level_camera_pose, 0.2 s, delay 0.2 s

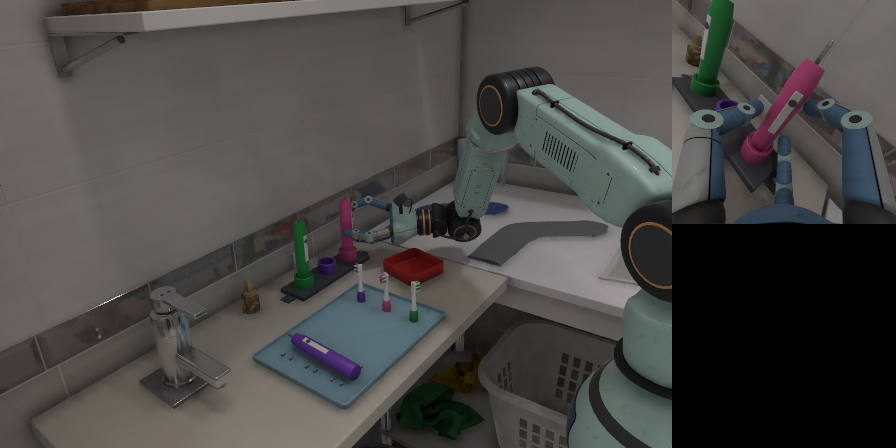R 5 485 1109, -100 4 8, 8 -2 100, 52, tips 0 -35 147, 29 17 146, -29 17 146. Base. Camera 573, -2 39 92, 100 6 0
R501621527400504508508498600052t500500500i500500500m500500500 B500500500

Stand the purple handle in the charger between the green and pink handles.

R504621528400504508508498600054i501500500m498500501
